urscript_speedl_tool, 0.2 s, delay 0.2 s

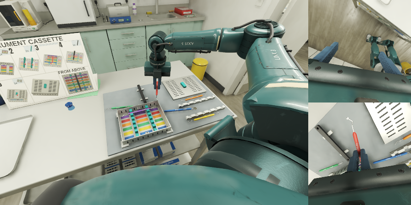R 14 377 476, 0 100 1, 100 0 -4, 8. L -480 136 -104, 0 100 0, 81 0 58, 110. Base. Head -35 46. Camera 465, 0 72 70, 100 0 0

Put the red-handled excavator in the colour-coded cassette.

speedl(in_tool([-0.132, -0.029, 0.002, 0.00, 0.03, 1.06]), a=5) # right
rq_move(255) # right
speedl(in_tool([0.000, 0.000, 0.000, 0.00, 0.00, 0.00]), a=5) # left
rq_move(0) # left
set_base([0.000, 0.000, 0.00])
set_head([0.00, 0.00])
